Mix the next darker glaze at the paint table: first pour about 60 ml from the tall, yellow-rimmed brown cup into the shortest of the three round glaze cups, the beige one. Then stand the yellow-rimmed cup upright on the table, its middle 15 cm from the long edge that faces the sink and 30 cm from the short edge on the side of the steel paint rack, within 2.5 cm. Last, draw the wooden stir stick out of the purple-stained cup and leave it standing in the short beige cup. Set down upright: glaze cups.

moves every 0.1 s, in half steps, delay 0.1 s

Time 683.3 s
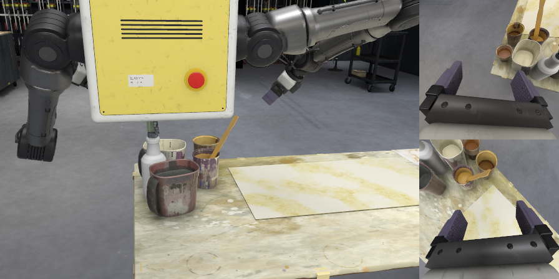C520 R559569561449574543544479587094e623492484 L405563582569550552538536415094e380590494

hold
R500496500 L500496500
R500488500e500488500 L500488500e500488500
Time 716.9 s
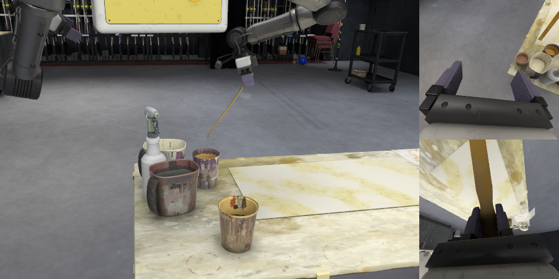C520 R542567589528596496517500599026e600493561 L380520598560550562552536422094e370547507

R454504476499536498500
R449504475500536500500
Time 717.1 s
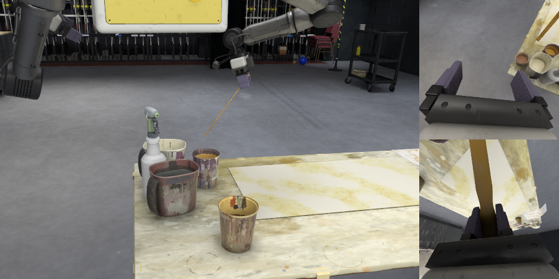C520 R538567587528596491530500595026e597496563 L380520598560550562552536422094e370547507

R442506473498538501500
R436508473498538501500
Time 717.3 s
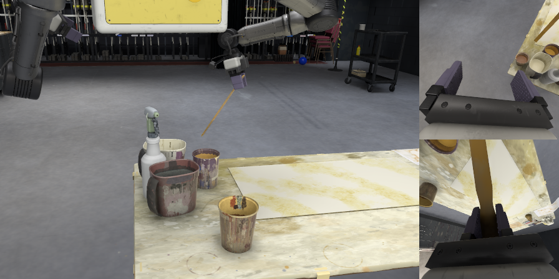C520 R533568584527596488543500590026e595500565 L380520598560550562552536422094e370547507

R431508471499536498500
R426508470499536498500
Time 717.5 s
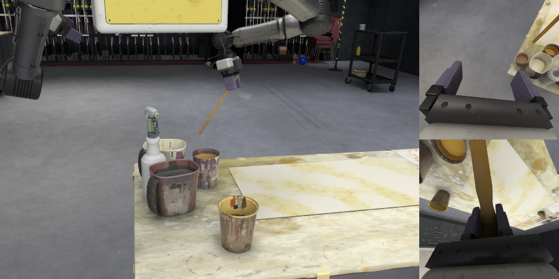C520 R526568581525596483555500583026e591504567 L380520598560550562552536422094e370547507

R422508469498538501500
R418510469498538501500
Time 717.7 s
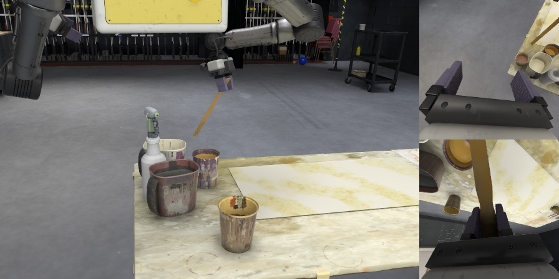C520 R518569578523595480566500575026e586509570 L380520598560550562552536422094e370547507

R416512470500536500500
R409512470500536500500
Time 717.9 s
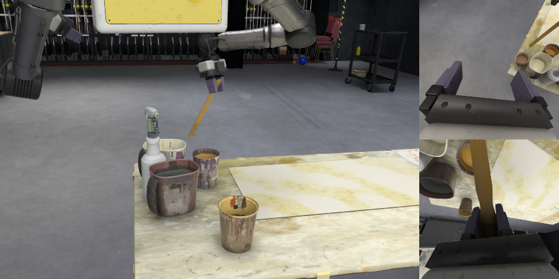C520 R510570575520595476576500565026e580514572 L380520598560550562552536422094e370547507

R407514470500538500500e429548516
R406514473498538501500
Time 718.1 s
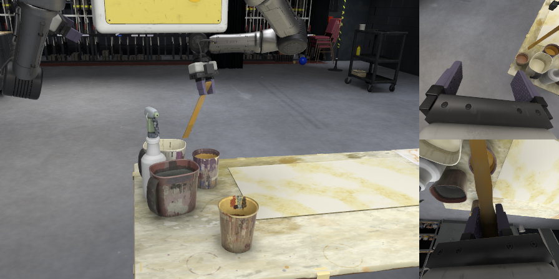C520 R500572572517595474584500555026e573520573 L380520598560550562552536422094e370547507

R405516475498536501500
R403520476498536501500
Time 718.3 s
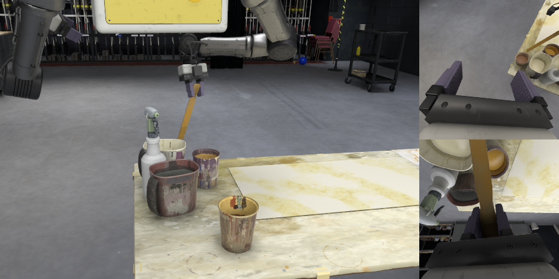C520 R490573569513595472591500542026e565525575 L380520598560550562552536422094e370547507

R407524481500538500500
R413530487500538500500
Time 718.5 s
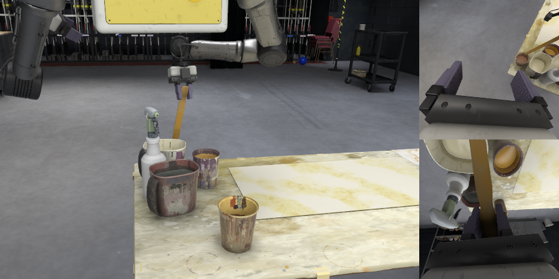C520 R480575566509595469595500530026e557531575 L380520598560550562552536422094e370547507

R430544500500534500500
R449558513500530500500
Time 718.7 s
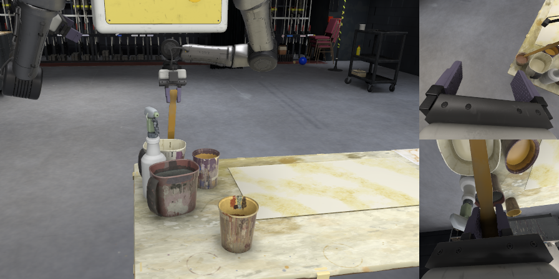C520 R470578565505595468599500516026e550535574 L380520598560550562552536422094e370547507

R472568522500520500500
R487572525
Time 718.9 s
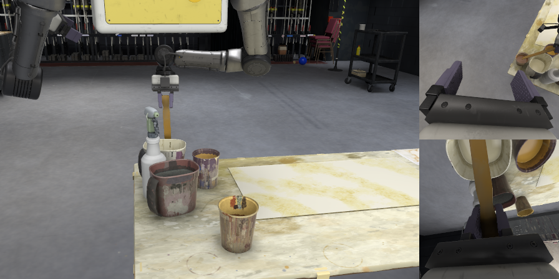C520 R464584566502594467600500505026e545538572 L380520598560550562552536422094e370547507

R497564522501502502500
R501552516
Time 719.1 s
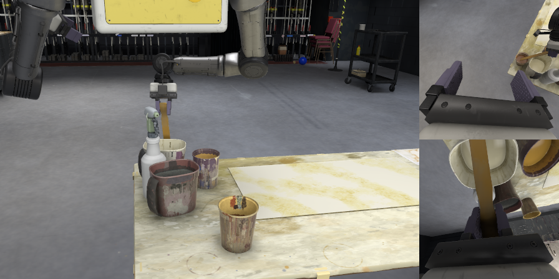C520 R463592569500594467600500501026e543540571 L380520598560550562552536422094e370547507

R503540514
R499530511
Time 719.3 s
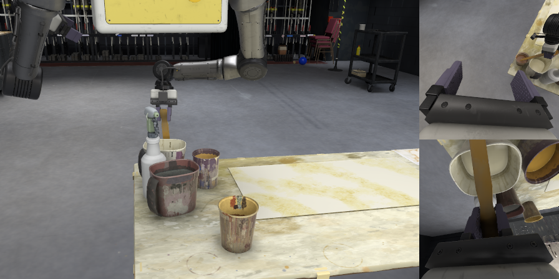C520 R463598570500594467600500500026e542541570 L380520598560550562552536422094e370547507

R499522509
R500516506
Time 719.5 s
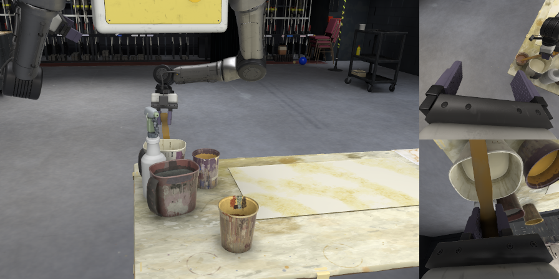C520 R463601572500594467600501501026e541542569 L380520598560550562552536422094e370547507

hold
hold
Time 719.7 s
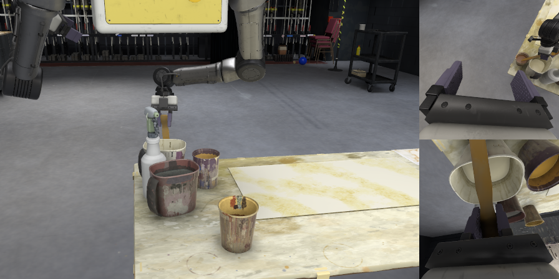C520 R463603572500595467600501501026e541542569 L380520598560550562552536422094e370547507

hold
hold
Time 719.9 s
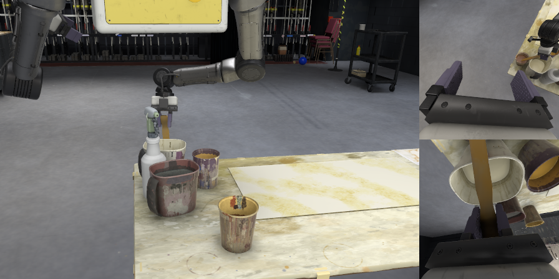C520 R463604572500595467600501501026e540542569 L380520598560550562552536422094e370547507

hold
R500500500500500500514
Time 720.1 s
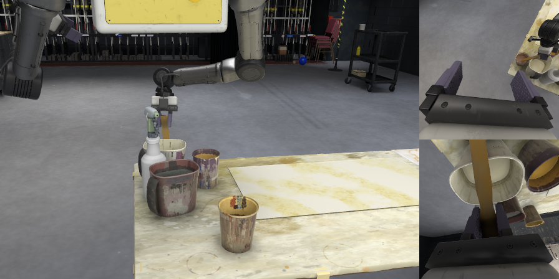C520 R463604572500595467600501501026e541542569 L380520598560550562552536422094e370547507

hold
hold
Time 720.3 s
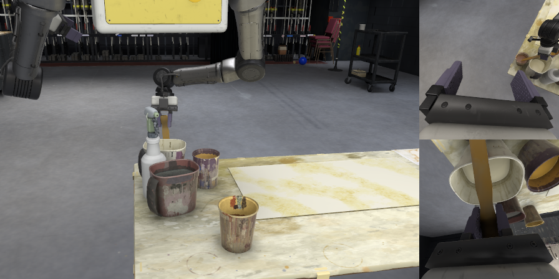C520 R463603572500595467600501501026e541542569 L380520598560550562552536422094e370547507

hold
hold
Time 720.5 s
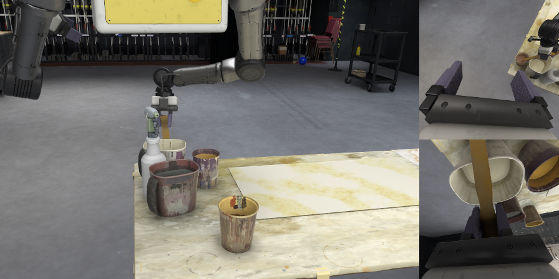C520 R463604572500595467600501501028e541542569 L380520598560550562552536422094e370547507

hold
R501492502500500500530
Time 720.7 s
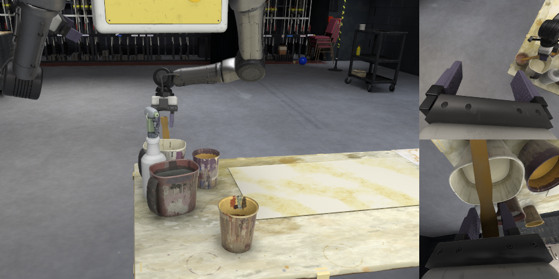C520 R463604572500595467600501501040e541542569 L380520598560550562552536422094e370547507

R501476508
R501456515
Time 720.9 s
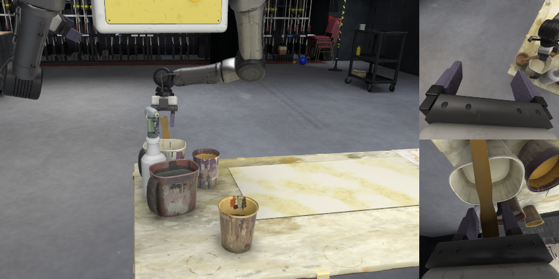C520 R463603572500595467600501501049e541542569 L380520598560550562552536422094e370547507

R500440519
R498432520
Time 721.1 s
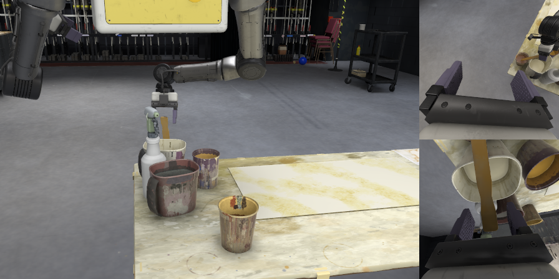C520 R463599574500595468600501501067e541541571 L380520598560550562552536422094e370547507

R500428519
R501434516
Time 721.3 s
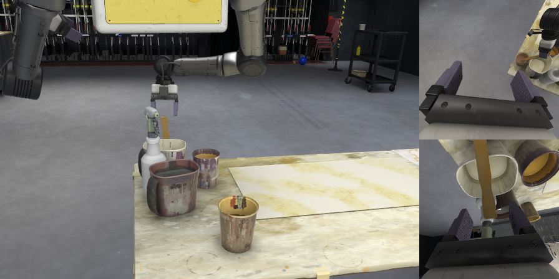C520 R463591576499595468600501501070e542538573 L380520598560550562552536422094e370547507

R500448513
R498468507
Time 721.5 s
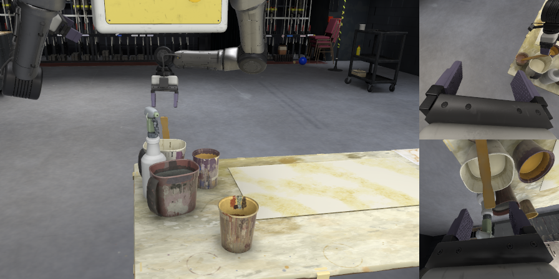C520 R463584578499595468600501501070e543536575 L380520598560550562552536422094e370547507

R499486503
hold
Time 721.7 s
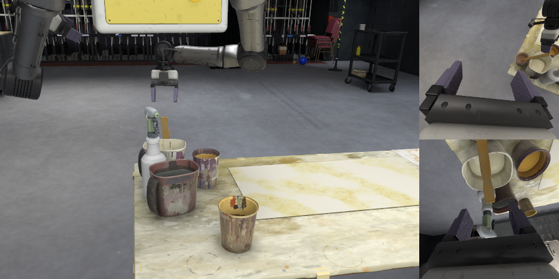C520 R463580579500595468600501501070e543535577 L380520598560550562552536422094e370547507

hold
R500500500
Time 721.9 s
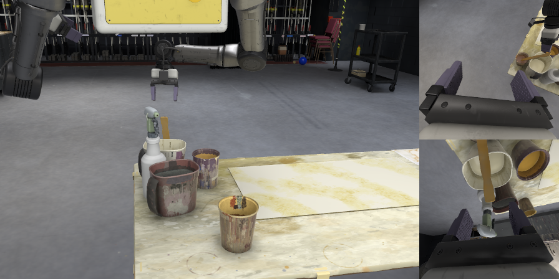C520 R463580579500595468600501501070e543534577 L380520598560550562552536422094e370547507

hold
hold
